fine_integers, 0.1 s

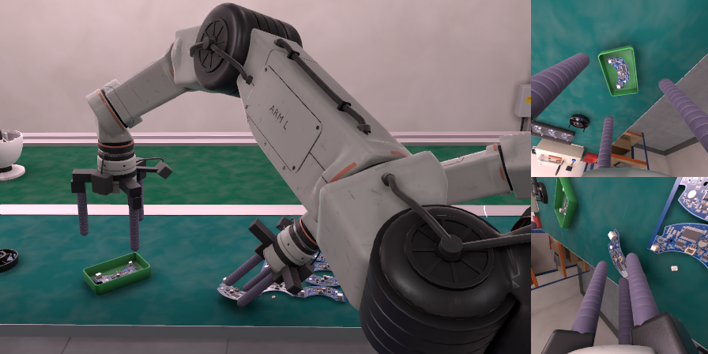R 563 442 33, 9 70 -71, 80 -48 -37, 34. L 653 680 108, 2 8 -100, -78 -63 -7, 116. Camera -307 362 616, 92 3 -38, 3 -100 -1
56302,44177,3295,-21909,-10451,-5455,3368,65311,67990,10788,-27597,13151,201,11583

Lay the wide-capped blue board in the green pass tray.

56392,44123,2403,-21910,-10449,-5492,2889,65291,68002,10828,-27599,13138,192,11600
